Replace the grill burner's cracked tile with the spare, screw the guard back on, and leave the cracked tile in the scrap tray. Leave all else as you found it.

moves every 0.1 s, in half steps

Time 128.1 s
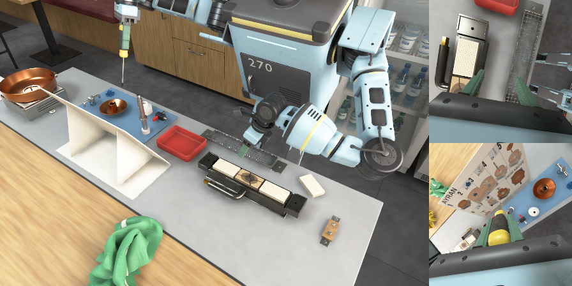C542 R424608487481595474454515587029e430592570 L524680437473594519557500582066e604641389

L510498400
L512498404
L510498414498500498500
L507498434
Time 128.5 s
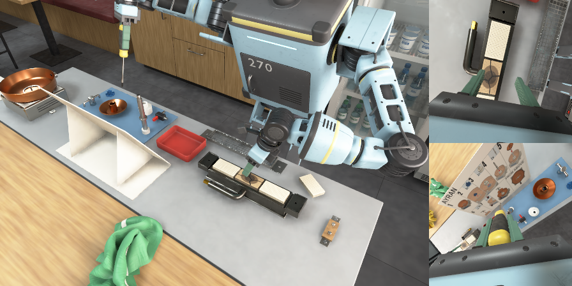C542 R424608487481595474454515587029e430592570 L526679416474595518557500582066e614635386

L504498460498500500497
L502500482
L501500496
hold
hold
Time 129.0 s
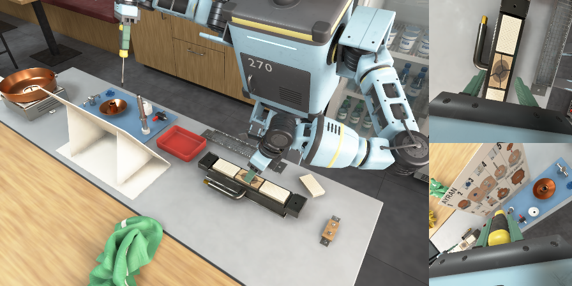C542 R424608487481595474454515587029e430592570 L527679411474595517557500582063e616634386

hold
hold
L495518503
L491536506500500498500
L490540508
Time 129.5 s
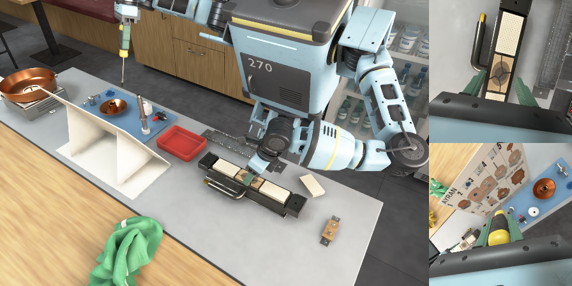C542 R424608487481595474454515587029e430592570 L526684412475595518557500582063e615636387

L491532506
L495520505
hold
hold
L500498498500500500495
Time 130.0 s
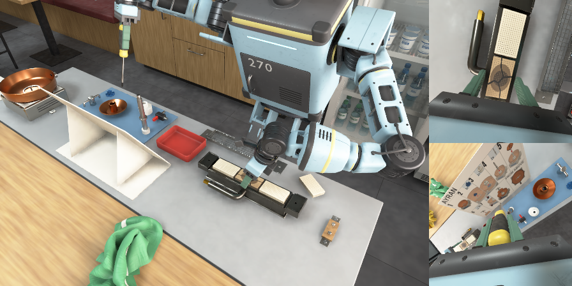C542 R424608487481595474454515587029e430592570 L525687413475595518557500582063e614638388

hold
L500500500500500500495
L500500500500500500495
hold
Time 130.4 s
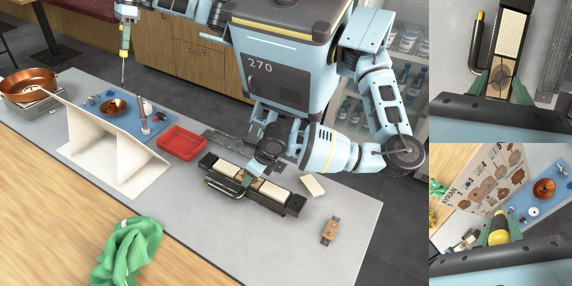C542 R424608487481595474454515587029e430592570 L525687412475595518557500582053e614638388

L500500500500500500495
hold
L500500500500500500495
hold
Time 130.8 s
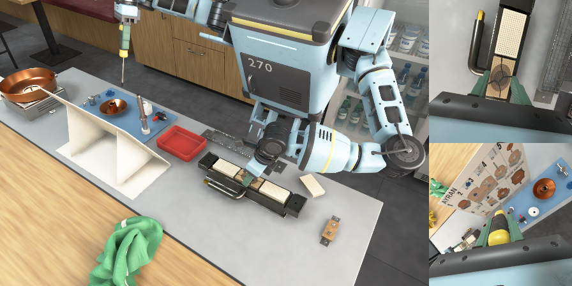C542 R424608487481595474454515587029e430592570 L525687412475595518557500582046e614638388

L500500500500500500495
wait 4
L500490500e499488496
L498476502
L488458510
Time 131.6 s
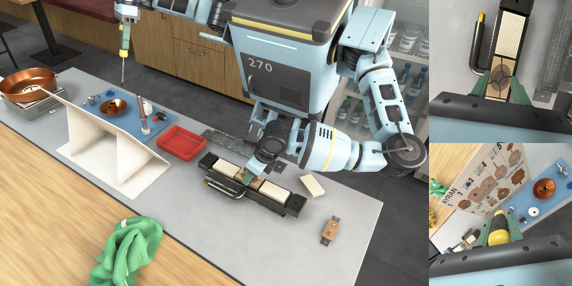C542 R424608487481594474454515587029e430592570 L524685412475595518557500582045e613636387

L475452523
L452462543502500502500
L433482560
L423494568502498502500
